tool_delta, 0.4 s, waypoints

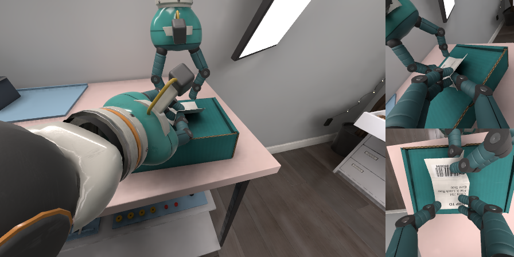R -25 140 303, 3 100 -6, -98 2 -19, 32, tips 0 -25 145, 12 24 147, -12 24 147. L -31 146 231, 23 38 89, 67 60 -43, 0, tips 0 9 145, 12 -1 144, -12 -1 145. Base. Head 0 38. Camera 1049, 0 62 79, 100 0 0

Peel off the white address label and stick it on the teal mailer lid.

R499503521500500500500t500500500i500500500m500500500 L500500500500500500500t500495498i500505498m500506497 B500500500
